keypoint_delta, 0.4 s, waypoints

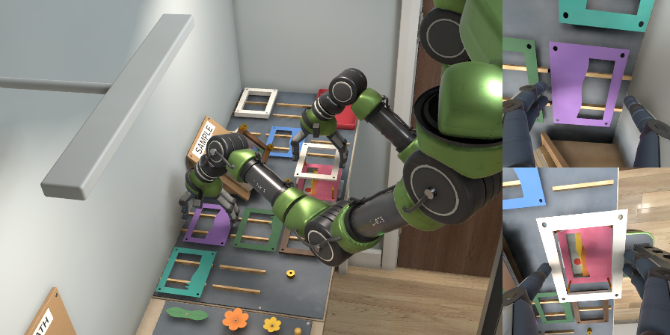R 94 1034 1276, 0 100 0, 97 0 -23, 104, tips 0 -61 146, 12 61 147, -12 61 147. L -193 1096 1145, 0 100 0, -97 0 23, 113, tips 0 66 146, 12 -64 147, -12 -64 147. Base. Camera 1128, -5 63 77, 100 8 0

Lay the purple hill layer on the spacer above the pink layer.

R497514488514500496485501502t500505501i500496501m500496501 L500500501505500498497499500t500499500i500501500m500500500 B500500500
